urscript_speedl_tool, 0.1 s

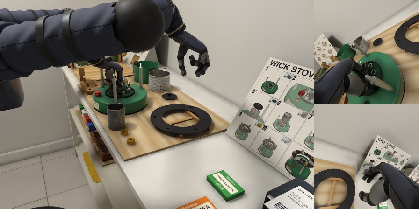R 115 253 770, -1 100 0, 100 1 3, 29, tips 15 24 125, 24 69 125, 6 69 126, -10 40 66, -21 39 60. L -164 380 937, 2 100 6, -65 6 -76, 0, tips 15 -38 124, 24 -54 126, 6 -53 125, -10 -42 58, -21 -41 53. Base. Camera 479, 1 43 90, 100 -2 0

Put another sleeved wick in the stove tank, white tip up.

speedl(in_tool([0.000, 0.000, 0.000, 0.00, 0.00, 0.00]), a=5) # right
rq_move(178) # right
set_thumb([0.000, 0.000, 0.000]) # right
set_index([0.000, 0.000, 0.000]) # right
set_middle([0.000, 0.000, 0.000]) # right
set_ring([0.000, 0.000, 0.000]) # right
set_little([0.000, 0.000, 0.000]) # right
speedl(in_tool([0.003, 0.000, -0.004, 0.00, 0.00, 0.00]), a=5) # left
rq_move(215) # left
set_thumb([0.000, 0.050, 0.000]) # left
set_index([-0.003, -0.055, 0.004]) # left
set_middle([0.000, -0.044, 0.000]) # left
set_ring([0.000, 0.003, 0.035]) # left
set_little([0.002, 0.003, 0.023]) # left
set_base([0.000, 0.000, 0.00])
